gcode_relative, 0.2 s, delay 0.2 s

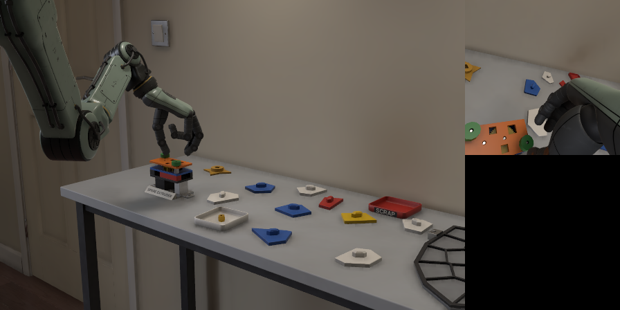R 620 225 132, 0 0 -100, 74 -67 0, 36, tips 20 29 149, 31 83 150, 8 84 149, -14 49 80. Camera -401 -961 499, 70 68 -24, 69 -72 -1

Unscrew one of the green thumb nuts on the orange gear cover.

G91 G1 X0.0 Y-0.3 Z-1.7 A0.0 B0.0 C0.0 S35.7
